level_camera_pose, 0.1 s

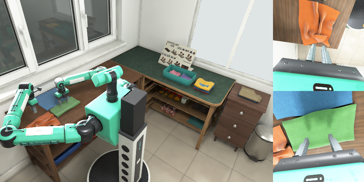R -584 1142 1329, -1 100 1, 62 0 78, 60. L -706 1016 1074, 1 100 0, 79 -1 -61, 18. Base. Camera 1963, 3 60 80, 100 -5 0
R354786582499600501562500578060 L324754518501600500579499439018 B500500500

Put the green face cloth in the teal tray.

R353790581500600500562500578060
